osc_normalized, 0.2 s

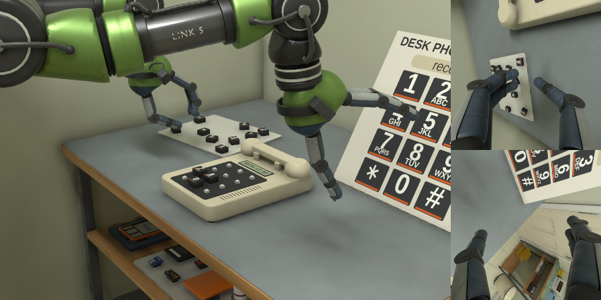R 534 -300 1012, 72 -12 -68, 67 -12 73, 126, tips 0 -75 146, 12 74 147, -12 74 147. L 438 195 935, 57 -6 -82, -82 -6 -56, 25, tips 0 22 145, 12 -20 146, -12 -20 147. Base. Camera 23 -1002 1339, 36 86 -35, 92 -40 -3

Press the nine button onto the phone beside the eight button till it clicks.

[0.002, -0.002, -0.002, 0.000, 0.000, 0.000, -1.00, 0.000, 0.000, 0.000, 0.000, 0.000, 0.000, 0.000, 0.000, 0.000, 0.065, 0.315, -0.042, 0.120, 0.184, -0.007, 0.60, 0.000, 0.000, 0.000, 0.000, 0.000, 0.000, 0.000, 0.000, 0.000, 0.000, 0.000, 0.000]
